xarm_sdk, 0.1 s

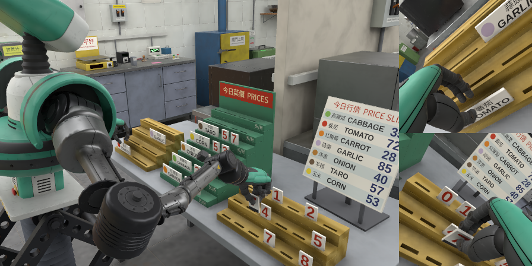R 458 -372 141, 23 0 -97, 97 -2 23, 1, tips 14 37 124, 23 53 125, 6 54 125, -10 40 59, -21 39 54. L 464 470 83, 20 0 -98, -98 2 -20, 18, tips 15 -31 125, 24 -63 126, 6 -63 125, -10 -40 66, -22 -39 60. Base. Camera -191 -930 662, 59 73 -35, 77 -64 -3
right.set_servo_cartesian([457.9, -372.1, 140.9, 166.8, 0.0, 89.0])
right.set_gripper_position(13)
right.move_thumb(14.4, 37.2, 124.2)
right.move_index(23.5, 53.0, 125.4)
right.move_middle(5.8, 54.4, 125.1)
right.move_ring(-9.6, 40.2, 59.4)
right.move_little(-21.1, 39.3, 53.7)
left.set_servo_cartesian([463.6, 469.9, 82.9, -168.4, 0.2, -90.9])
left.set_gripper_position(159)
left.move_thumb(15.0, -30.5, 124.5)
left.move_index(23.9, -63.4, 125.9)
left.move_middle(6.1, -63.4, 125.4)
left.move_ring(-9.9, -39.8, 66.2)
left.move_little(-21.6, -38.7, 59.8)
base.move(0.0, 0.0, 0.0)

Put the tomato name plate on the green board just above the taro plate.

right.set_servo_cartesian([481.1, -341.4, 178.8, 164.3, -0.2, 89.0])
right.set_gripper_position(0)
right.move_thumb(15.9, 48.9, 120.5)
right.move_index(22.0, 46.7, 122.8)
right.move_middle(6.2, 49.4, 123.5)
right.move_ring(-9.7, 41.2, 57.3)
right.move_little(-21.1, 40.4, 52.3)
left.set_servo_cartesian([463.8, 470.1, 82.7, -168.5, 0.2, -90.9])
left.set_gripper_position(157)
left.move_thumb(15.0, -30.0, 124.5)
left.move_index(23.8, -63.5, 125.9)
left.move_middle(6.1, -62.9, 125.4)
left.move_ring(-9.9, -39.7, 66.2)
left.move_little(-21.3, -38.7, 59.7)
base.move(0.0, -0.1, 0.0)
